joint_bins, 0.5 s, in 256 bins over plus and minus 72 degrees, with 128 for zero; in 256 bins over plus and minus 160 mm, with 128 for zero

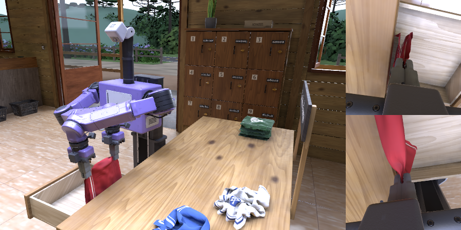R joints 74 -9 100 93 -63 -124 133, 318 168 896, 1 6 -100, 16 -99 -5, 3. L joints 115 42 58 100 -43 -94 88, 494 197 896, -10 5 -99, 16 -98 -6, 5. Torso joints 696. Base. Camera 999 973 1414, -78 -55 -29, -58 81 2

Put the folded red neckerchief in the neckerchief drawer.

115 128 125 125 109 140 117 0 122 126 122 127 118 133 128 18 128 128 128 128
